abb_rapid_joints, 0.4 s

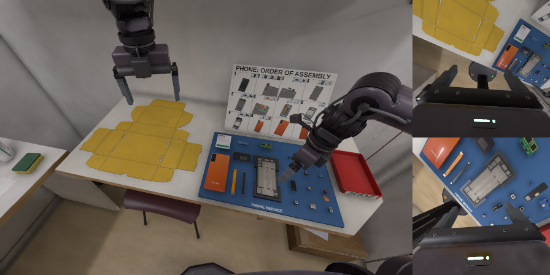R joints 111 83 -108 120 -83 13 -85, 383 -318 129, 2 22 -98, 56 -81 -17, 110. L joints 143 6 -130 78 -75 57 150, 524 73 339, 0 0 -100, 0 -100 0, 110. Torso joints 743. Base. Camera 134 -13 593, 67 -9 -74, -13 -99 0
T_ROB_R: MoveAbsJ [111.2,82.8,-107.6,120.3,-83.2,13.2,-85.5], vmax, fine, tool0;
T_ROB_R: g_MoveTo 110.0;
T_ROB_L: MoveAbsJ [142.5,6.4,-129.7,77.5,-74.6,56.9,149.8], vmax, fine, tool0;
T_ROB_L: g_MoveTo 110.0;
Set_torso [743.1];
Set_base [0.0,0.0,0.0];

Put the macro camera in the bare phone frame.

T_ROB_R: MoveAbsJ [122.4,78.0,-120.9,120.5,-83.6,10.0,-103.6], vmax, fine, tool0;
T_ROB_L: MoveAbsJ [142.6,6.4,-129.8,77.5,-74.7,57.0,149.8], vmax, fine, tool0;
Set_base [-0.2,-0.1,0.0];
